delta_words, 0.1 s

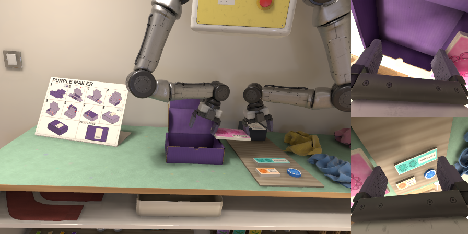R 393 334 988, 30 95 1, 95 -30 6, 92. L 140 335 971, -29 96 -2, 95 29 7, 93. Base. Camera 466, 2 29 96, 100 -7 0

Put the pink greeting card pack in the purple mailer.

R left 62 near 4 tipleft 1 open 1 L left 57 up 2 near 4 tipright 1 open 1 B500500500
